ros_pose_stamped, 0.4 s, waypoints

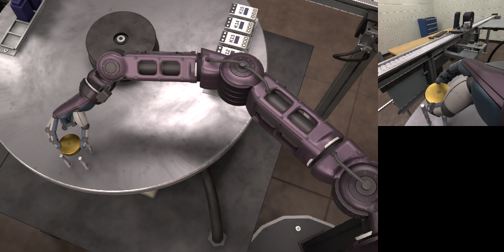R 537 -516 93, 34 65 -68, 90 -42 5, 40, tips 12 12 104, 19 61 105, 5 68 106, -9 36 47, -18 35 42. Camera 419 -124 892, -16 -37 -91, -92 39 0
pose: {position: {x: 0.5371, y: -0.5162, z: 0.0929}, orientation: {x: -0.768, y: -0.501, z: -0.348, w: 0.194}}
gripper: {position: 0.0396}
thumb: {thumb_x: 0.0121, thumb_y: 0.0124, thumb_z: 0.1043}
index: {index_x: 0.0194, index_y: 0.0611, index_z: 0.1053}
middle: {middle_x: 0.0051, middle_y: 0.0680, middle_z: 0.1055}
ring: {ring_x: -0.0088, ring_y: 0.0360, ring_z: 0.0469}
little: {little_x: -0.0185, little_y: 0.0348, little_z: 0.0424}

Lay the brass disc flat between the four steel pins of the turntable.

pose: {position: {x: 0.5361, y: -0.5128, z: 0.0893}, orientation: {x: -0.768, y: -0.501, z: -0.348, w: 0.194}}
gripper: {position: 0.0249}
thumb: {thumb_x: 0.0128, thumb_y: 0.0293, thumb_z: 0.1014}
index: {index_x: 0.0188, index_y: 0.0567, index_z: 0.1045}
middle: {middle_x: 0.0052, middle_y: 0.0561, middle_z: 0.1030}
ring: {ring_x: -0.0090, ring_y: 0.0362, ring_z: 0.0468}
little: {little_x: -0.0182, little_y: 0.0348, little_z: 0.0423}
